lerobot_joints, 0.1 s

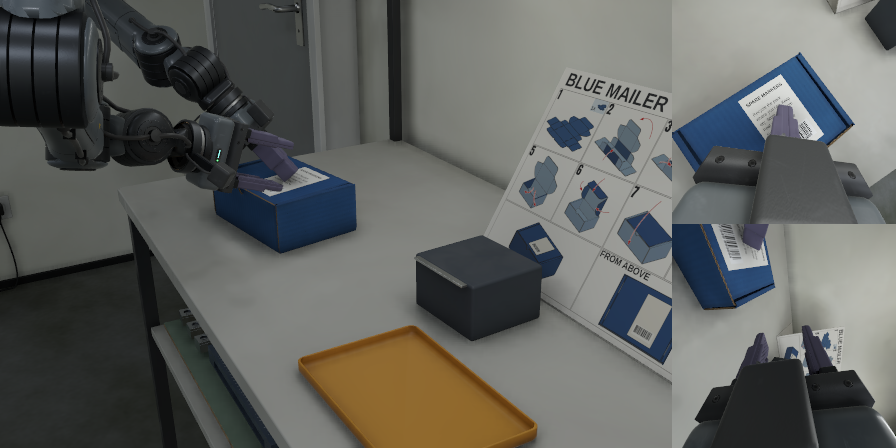R joints -17 30 -71 103 63 -7 -75, 281 -99 161, 92 13 -37, 37 5 93, 50. L joints 13 37 -77 102 9 -38 39, 356 43 97, 52 -39 -76, -61 -79 0, 0. Torso joints 599. Base. Camera -128 -1113 511, 41 83 -38, 89 -46 -4
{"right_j1.pos": -17.3, "right_j2.pos": 29.8, "right_j3.pos": -71.1, "right_j4.pos": 103.5, "right_j5.pos": 63.0, "right_j6.pos": -6.7, "right_j7.pos": -75.0, "right_grip.pos": 54, "left_j1.pos": 13.5, "left_j2.pos": 37.3, "left_j3.pos": -76.6, "left_j4.pos": 101.9, "left_j5.pos": 9.2, "left_j6.pos": -38.1, "left_j7.pos": 39.4, "left_grip.pos": 0, "t1.pos": 599.4, "forward.pos": 0.0, "left.pos": 0.0, "turn_left.pos": 0.0}

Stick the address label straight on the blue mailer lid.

{"right_j1.pos": -17.6, "right_j2.pos": 36.1, "right_j3.pos": -69.3, "right_j4.pos": 110.4, "right_j5.pos": 61.1, "right_j6.pos": -11.7, "right_j7.pos": -74.2, "right_grip.pos": 54, "left_j1.pos": 12.6, "left_j2.pos": 38.6, "left_j3.pos": -77.0, "left_j4.pos": 105.6, "left_j5.pos": 10.3, "left_j6.pos": -40.7, "left_j7.pos": 38.4, "left_grip.pos": 0, "t1.pos": 599.0, "forward.pos": 0.0, "left.pos": 0.0, "turn_left.pos": 0.0}
